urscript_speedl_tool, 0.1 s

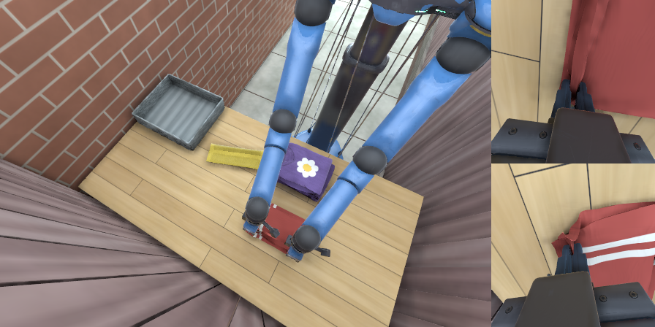R 1 952 148, -7 99 -11, 49 13 86, 5. L 154 959 58, -6 99 -11, 49 13 86, 12. Base. Camera 977, -3 91 41, 100 3 0

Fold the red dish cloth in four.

speedl(in_tool([0.000, -0.044, 0.006, 0.11, -0.03, 0.01]), a=5) # right
rq_move(255) # right
speedl(in_tool([0.001, -0.044, 0.009, 0.16, 0.00, 0.00]), a=5) # left
rq_move(236) # left
set_base([0.000, 0.000, 0.00])
